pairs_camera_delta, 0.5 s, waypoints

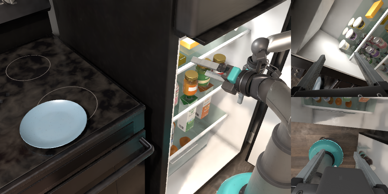R 407 -5 1217, 0 74 67, 75 -45 49, 80. L 172 -89 912, -64 -33 70, 59 38 71, 80. Camera 1571, 0 -74 -67

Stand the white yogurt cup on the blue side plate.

R: position x=+0 y=+35 z=+32 | L: position x=+0 y=+35 z=+32
